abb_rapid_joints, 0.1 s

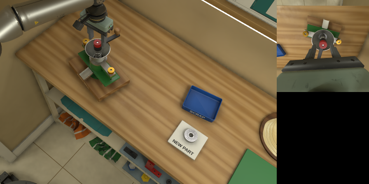R joints -20 59 -56 49 46 89 156, 716 -2 245, 0 0 -100, -9 100 0, 47. Torso joints 580. Base. Camera 228 -472 1052, 44 23 -87, 60 -79 10
MoveAbsJ [-20.2,58.8,-56.3,49.1,45.6,89.1,155.9], vmax, fine, tool0;
g_MoveTo 47.2;
Set_torso [579.7];
Set_base [0.0,0.0,0.0];

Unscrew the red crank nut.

MoveAbsJ [-21.0,59.5,-56.3,51.1,46.2,87.1,159.1], vmax, fine, tool0;
g_MoveTo 7.2;
Set_base [0.0,0.1,0.0];
